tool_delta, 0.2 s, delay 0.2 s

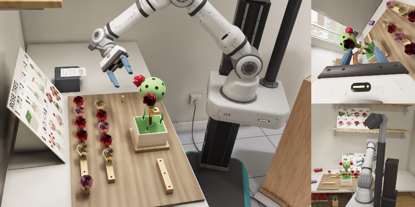R -73 640 1077, 44 31 -84, -62 78 -4, 67. Base. Camera 870, 5 57 82, 100 -8 0

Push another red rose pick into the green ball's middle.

R503544493494489466494
